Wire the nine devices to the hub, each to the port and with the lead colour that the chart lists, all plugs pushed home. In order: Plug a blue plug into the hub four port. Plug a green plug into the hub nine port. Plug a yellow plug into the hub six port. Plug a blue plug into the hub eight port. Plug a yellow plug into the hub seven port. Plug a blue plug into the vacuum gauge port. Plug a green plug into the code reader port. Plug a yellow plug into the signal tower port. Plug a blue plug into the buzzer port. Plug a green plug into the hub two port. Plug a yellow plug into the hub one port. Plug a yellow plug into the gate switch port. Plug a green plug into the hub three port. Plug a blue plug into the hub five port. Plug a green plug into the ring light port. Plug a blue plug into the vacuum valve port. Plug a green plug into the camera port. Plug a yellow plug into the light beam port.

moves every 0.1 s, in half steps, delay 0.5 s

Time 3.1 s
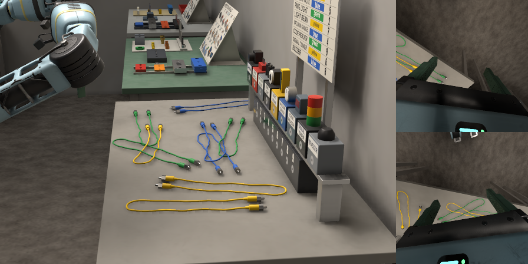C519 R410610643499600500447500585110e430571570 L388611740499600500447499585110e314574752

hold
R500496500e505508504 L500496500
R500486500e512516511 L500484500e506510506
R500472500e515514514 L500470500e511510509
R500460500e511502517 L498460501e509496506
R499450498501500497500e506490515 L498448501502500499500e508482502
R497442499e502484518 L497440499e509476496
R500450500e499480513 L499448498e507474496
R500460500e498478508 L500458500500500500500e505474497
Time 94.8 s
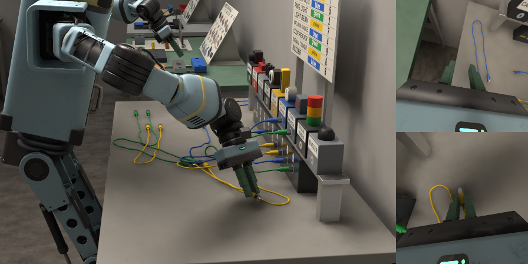C519 R533655573533583455419500441013e459573558 L483617801556583506510500401033e384571834

R478470414500466500500
R487468449500462500500
R501466512499458503500
R513468569499456503500
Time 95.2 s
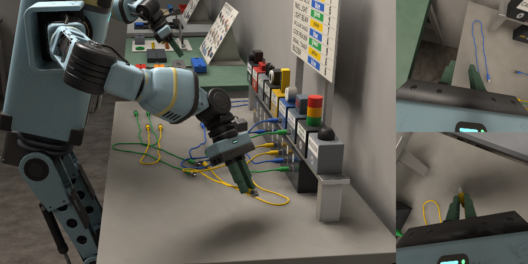C519 R528644552540583462431500428013e438570548 L483617801556583506510500401033e384571834

R521474606499460503500
R525476623501464502500
R527478629502464503500
R530480627502466503500
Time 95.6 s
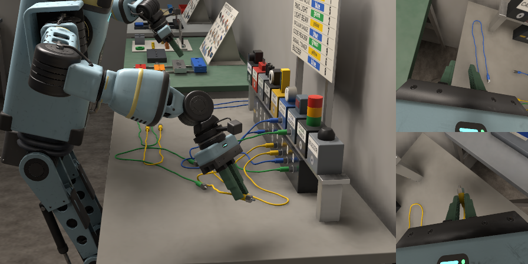C519 R523638533549583474451501413013e422570544 L483617801556583506510500401033e384571834

R546484621499468503500e569486513
R561490611499470503500
R579494582500478500500
R584508552501488502500
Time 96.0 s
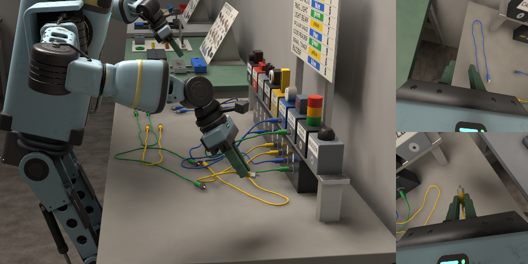C519 R527631553553584489480500402013e423569544 L483617801556583506510500401033e384571834

R570510525
R550508510
R526502502
R507500500
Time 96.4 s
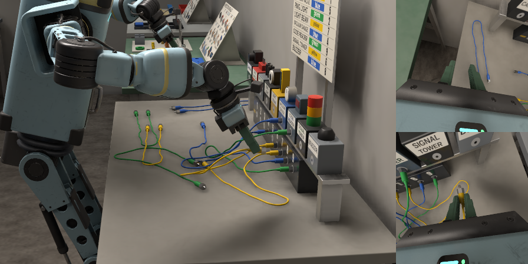C519 R537627580553585502505500400013e438567548 L483617801555583506510500401033e384571834

hold
hold
R505498497499498498500
R509498496
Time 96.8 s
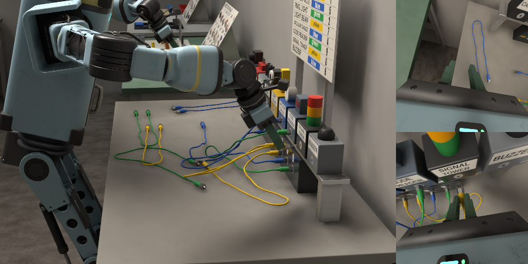C519 R552629587551586505510500401013e454566555 L483617801555583506510500401033e384571834

R513498498
R516500502
R516500502
R513500501
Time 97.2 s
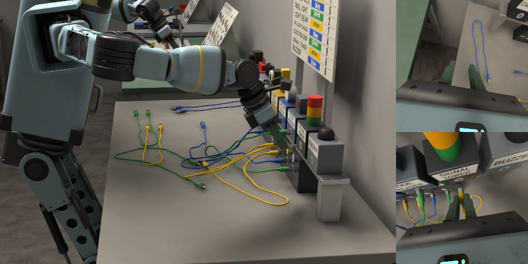C519 R553629587552585505510500400013e454566555 L483617801556583506510500401033e384571834

R513498501
hold
hold
hold
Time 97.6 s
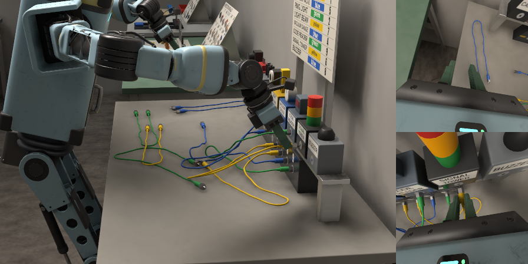C519 R556629587552585506511500401013e456566556 L483617801556583506510500401033e384571834

R513498501
R520498501
R524498500e514494510
R527498501e514492510
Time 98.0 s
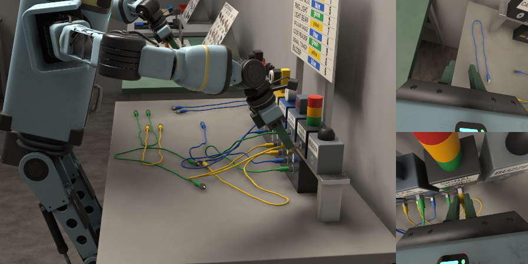C519 R557629587551586505511500401013e458566557 L483617801556583506510500401033e384571834

hold
hold
R509498499
R497498499
R497498499
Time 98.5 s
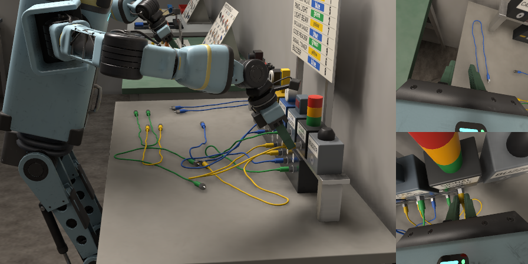C519 R558629587551586506511500401013e459565558 L482617801556583506510500401033e384571834

R497498499
hold
hold
hold
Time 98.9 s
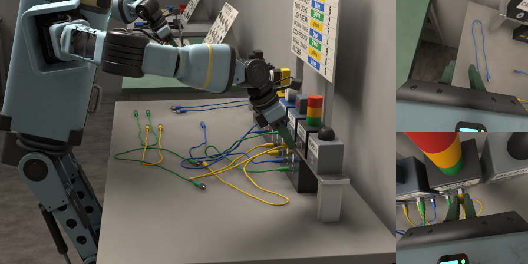C519 R558629587551586505511500401013e459565558 L482617801556583506510500401033e384571834

R497500499500500500514
hold
hold
hold
R494494499500500500507
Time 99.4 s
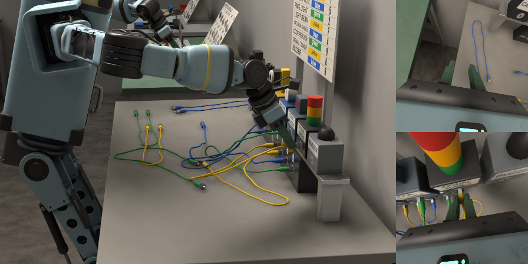C519 R558629587552585505511500401012e458565558 L483617801555583506510500401033e384571834

R482472498
R464454497
R445450494
R437458499500498500500
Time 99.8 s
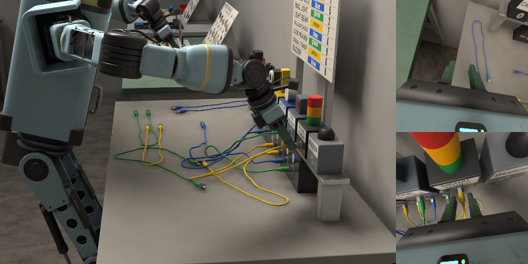C519 R558629587552585505511500401026e458565557 L483617801556583506510500401033e384571834

R440480519501492502500
R447504546501480502500
R453518585500468500500
R456522614500458500500e511498505
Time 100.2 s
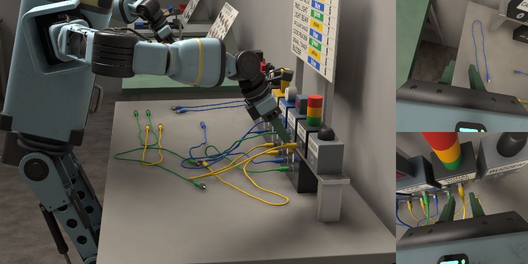C519 R552622587553585505511500401033e454564555 L483617801556583506510500401033e384571834

R459524629502452499500e525494512
R462524630502452499500
R462528630500452500500
R463526631502452499500
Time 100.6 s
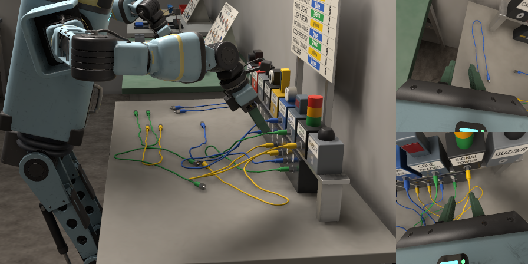C519 R539619593552585511521500402033e444564550 L483617801556583506510500401033e384571834

R464524633502452499500e562498538
R463526631500452500500e570496547
R464524628502452499500e571500555
R464526628503452501500e571508563
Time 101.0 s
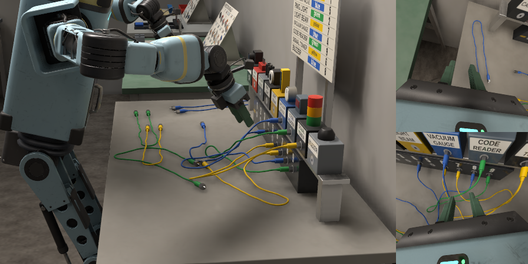C519 R530624621545585528554499416033e448564552 L483617801555583506510500401033e384570834

R464522628503452501500e572508574
R464526628500452500500e571512580
R464526628500452500500e569516591
R464526628503454501500e562522598
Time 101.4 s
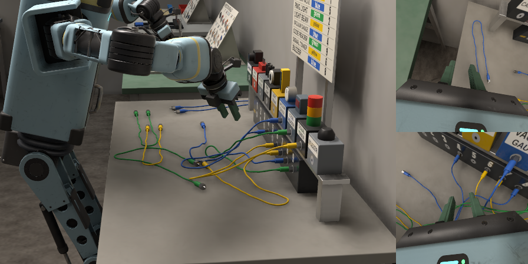C519 R522630650533584543580499440033e462564561 L483617801555583506510500401033e384570834

R464530628503454501500e555528606
R466540617502458499500e543538606
R471558600500466500500e529548596
R480564574500476500500e517550578
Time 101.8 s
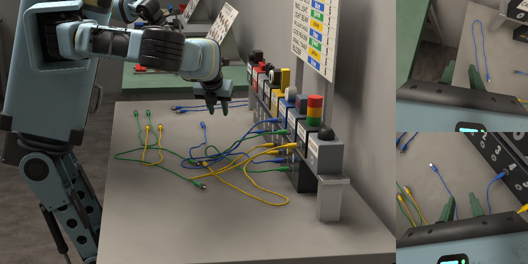C519 R514635675517584552595500469033e478566577 L483617801555583506510500401033e384571834

R490560543502488499500e506542549
R497546517
R501522502
R502506499500500500500
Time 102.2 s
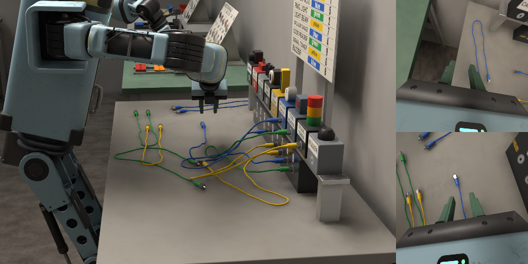C519 R505644705496583556600500506033e490572599 L483617801556583506510500401033e384571834

R502500499
hold
R498504504
R496510519
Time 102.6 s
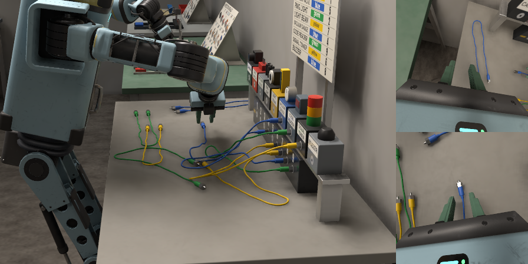C519 R503655713492583556599500514033e493581612 L483617801556583506510500401033e384571834

R494520531500498500500
R494528526
R496528515
R499516506
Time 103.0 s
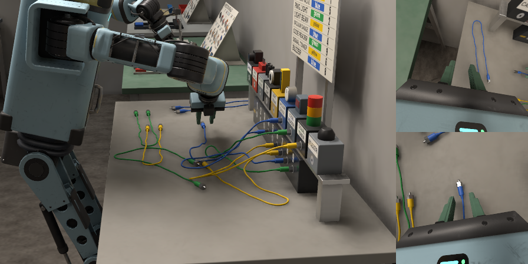C519 R503655713492583556599500515033e492582612 L483617801556583506510500401033e384571834

hold
hold
R500504500497500499467
hold
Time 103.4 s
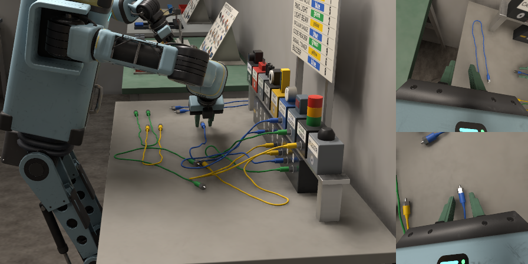C519 R502660719491583555599500516033e493585617 L483617801555583506510500401033e384571834

hold
hold
hold
hold
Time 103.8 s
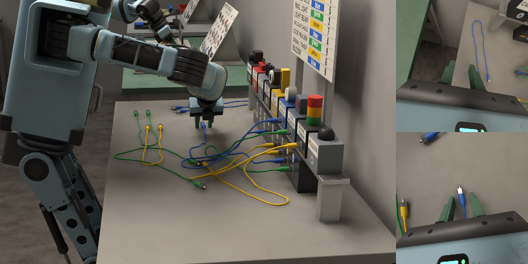C519 R502661719491583555599500516033e492586618 L483617801556583506510500401033e384571834

R502478499502502499500
R503450493502504499500
R501418473500514500500
R497400449500524500500
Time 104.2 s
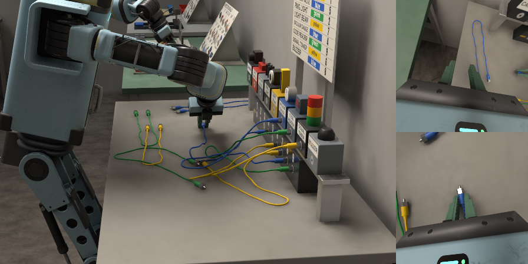C519 R502661719491583555599501516013e493586618 L483617801555583506510500401033e384571834

R496394430502532499500e487418417
R494400417501536502500e474424409
R496406409501540502500e464436404
R501410402500542500500e453446402
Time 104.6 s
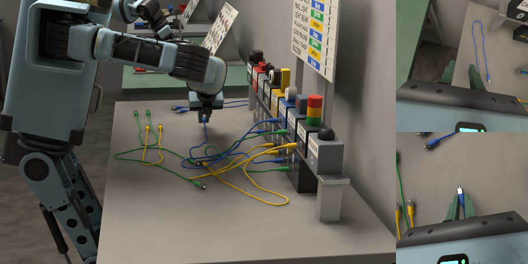C519 R502654718493583555599500513013e493582616 L483617801556583506510500401033e384571834

R504420396500540500500e443456401
R509424392500540500500e433462405
R512436386498540501500e426472408
R517442382498538501500e418484411
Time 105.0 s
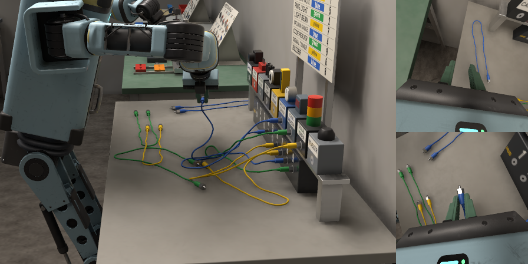C519 R502631701507583556599500488013e490566599 L483617801556583506510500401033e384571834

R519450378501536502500e411496418
R521450377500538500500
R520452376498538501500
R521452377498538501500
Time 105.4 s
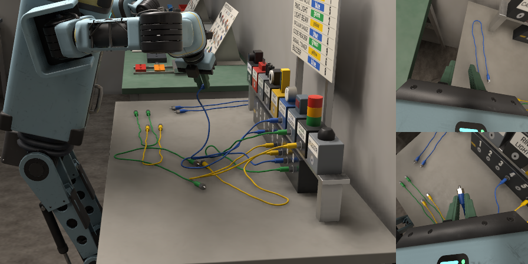C519 R503614678524582551591499458013e478556577 L483617801556583506510500401033e384571834

R522454376499536503500
R523456373500536500500
R522462372500536500500
R522466372498534501500
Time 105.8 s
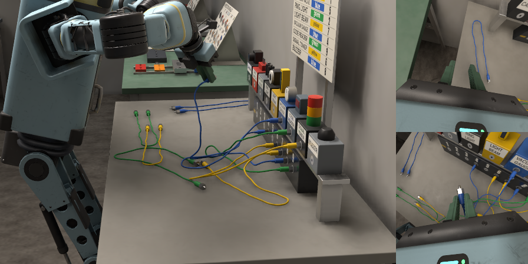C519 R507603652538582542575499434013e459554559 L483617801556583506510500401033e384571834

R523476371498530501500
R525484369498530501500
R525492369498528501500
R525498369500526500500
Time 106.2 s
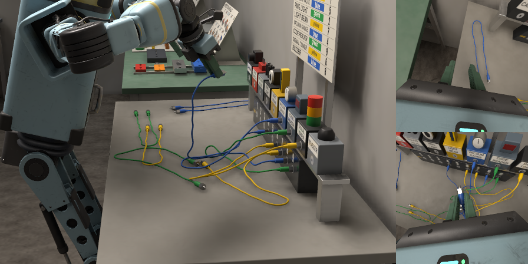C519 R512594629546582532558500418013e440559549 L483617801556583506510500401033e384571834

R525508369500524500500
R528520374498524501500
R535546392498520501500
R539576415499516503500
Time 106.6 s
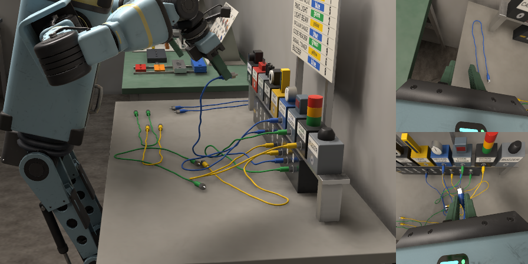C519 R518587597553583519534500406013e428564545 L483617801556583506510500401033e384571834

R540602449499510503500
R544616480498504504500
R558616500
R572606509498500501500e579488517
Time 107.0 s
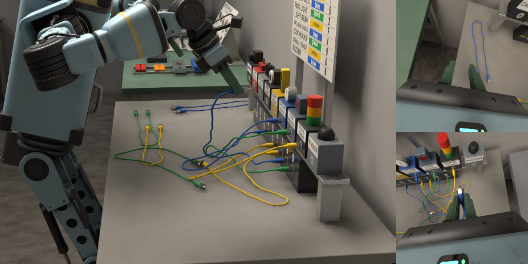C519 R524590570555583509517500401013e422567544 L483617801556583506510500401033e384571834

R583582512e594482528
R593554509
R576532512498500501500
R553516510
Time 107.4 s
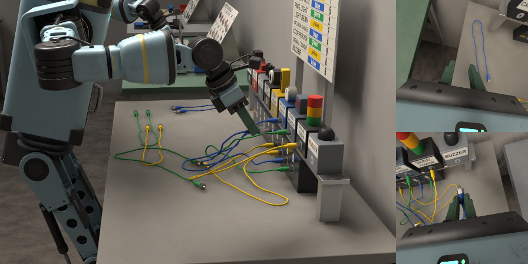C519 R533613560553585506510500401013e426567545 L483617801556583506510500401033e384571834

R528504505
hold
hold
hold
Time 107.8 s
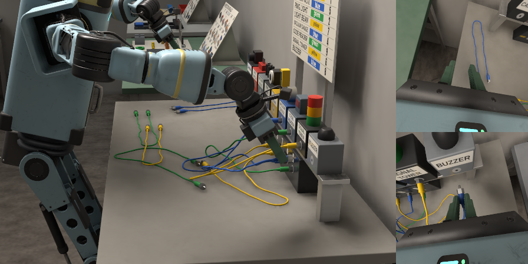C519 R551628562552585505510500401013e445565550 L483617801556583506510500401033e384570834

R506498501
R511496498
R514496500
R516498502
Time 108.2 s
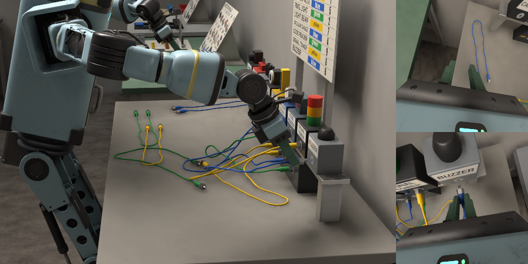C519 R556630562552585505510499401013e452565554 L483617801556583506510500401033e384570834

R516500502
R516500502
R513498501502500499500
hold
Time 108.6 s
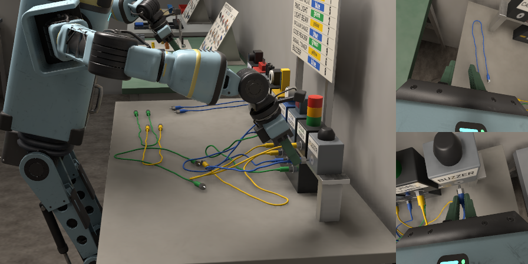C519 R558629562552585505510500401013e453565554 L483617801556583506510500401033e384570834

hold
R514498503
R521498503
R526498502
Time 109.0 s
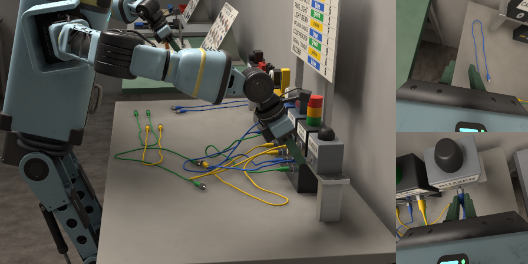C519 R560629562551586505510500401013e456565556 L483617801556583506510500401033e384570834

R528498503
hold
hold
R510498500
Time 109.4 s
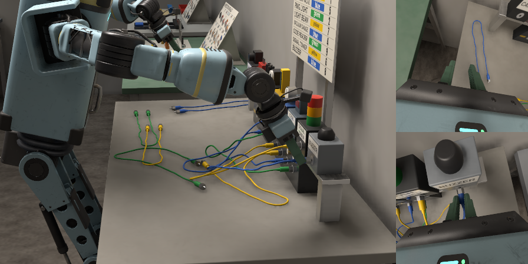C519 R560629562551586505510500401013e457565557 L482617801556583506510500401033e384570834

R500498500
R498498501
R498498501
hold
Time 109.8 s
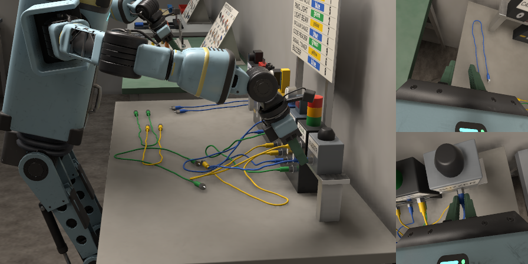C519 R561629563550586506510500401013e459565558 L482617801556583506510500401033e384570834

hold
R498498501500498500513
R498498501
hold
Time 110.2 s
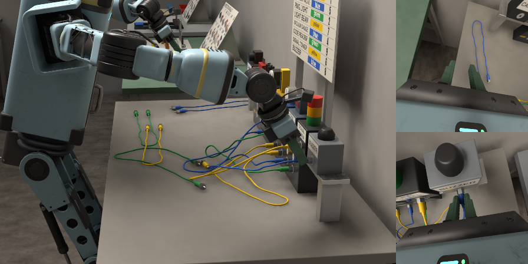C519 R561629563552586505510500401013e457565557 L483617801556583506510500401033e384570834

R500500500
R499498498502500499507
R486480497
R469460497
R448448494
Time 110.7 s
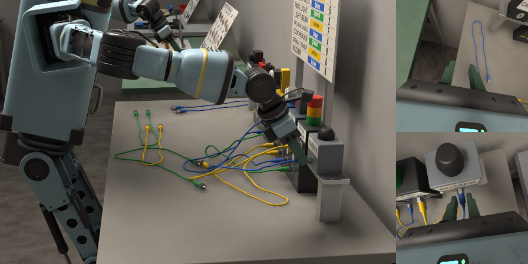C519 R561629563552585506511500401026e457565557 L483617801556583506510500401033e384570834

R433454497500502500500
R428478508500510500500
R426506523500520500500
R424526542500530500500
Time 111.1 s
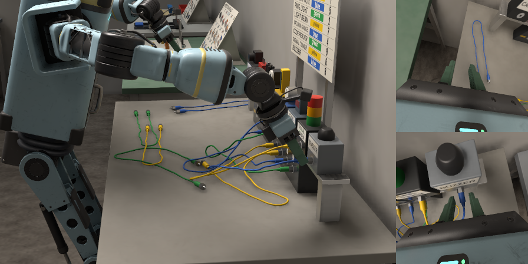C519 R560627563552585506511501401033e455565556 L483617801555583506510500401033e384570834

R421532558499538498500
R421536568501544497500
R423536572501548497500
R420540574499550498500
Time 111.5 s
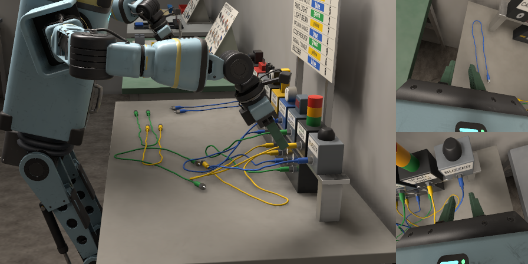C519 R546618562553585504508500400033e441564549 L483617801556583506510500401033e384570834

R414544580499554498500
R411546582501556497500
R411552582501556497500e595502537
R420564574500552500500
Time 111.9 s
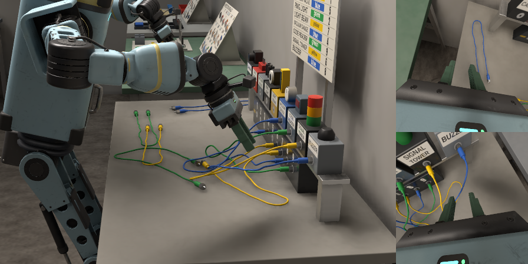C519 R529625574553584489481500402033e431567546 L483617801556583506510500401033e384570834

R440574555500544500500
R460578534498530501500
R483566511498514501500
R498546497
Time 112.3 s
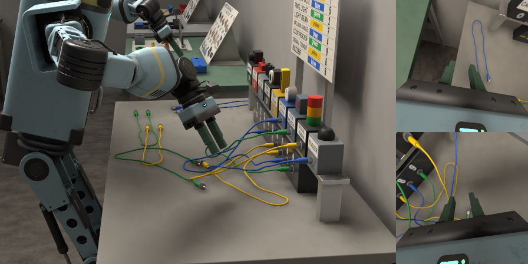C519 R510634591546583469444500417033e439568548 L483617801555583506510500401033e384570834

hold
R500504500
hold
hold
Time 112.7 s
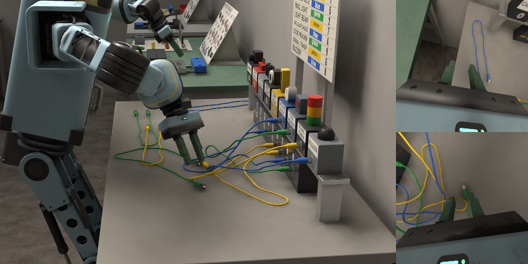C519 R496649603535582455421500439033e459573558 L483617801555583506510500401033e384571834

R509508482501502502494
R516516467503504501500
R513526472e492500496
R505532487500502500473
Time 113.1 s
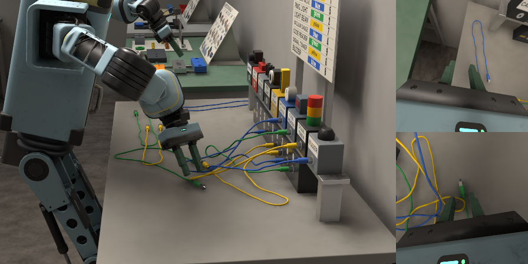C519 R496655603534582455420500440033e460576560 L483617801556583506510500401033e384571834

R506522498
R504508502
R504506502
hold
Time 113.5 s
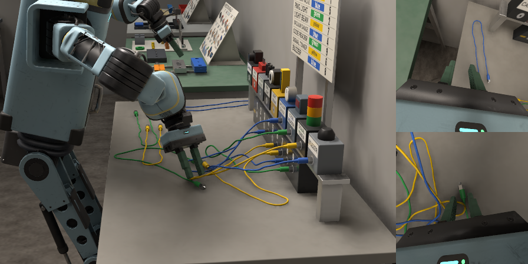C519 R498657599533583455419500441027e458576558 L483617801556583506510500401033e384571834

hold
R502482503
R501452509504494502500
R495424528509474506500
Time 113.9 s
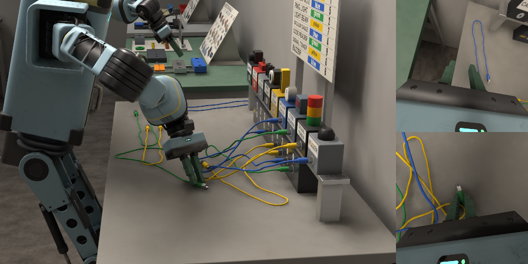C519 R499660598532583454418500442013e459577559 L483617801556583506510500401033e384571834

R488414554513454513500
R485426578515436519500e475464485
R485444595516426523500e496466498
R490460613512430521500e536472521
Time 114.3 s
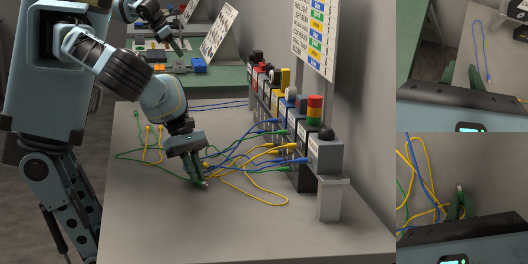C519 R499657598532583455419500442013e459576559 L483617801555583506510500401033e384571834

R496474626506436515500e573478547
R505482632503448508500e593478570
R513490634501460502500e599486590
R510496633499466496500e597494604
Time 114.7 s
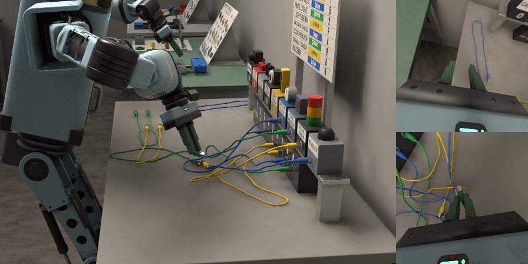C519 R496641611536590477447500415013e452569554 L483617801556583506510500401033e384571834

R503500633502472492500e586498613
R485500628502478489500e575504618
R472494623502484489500e563508622
R475498609502492489500e549512619
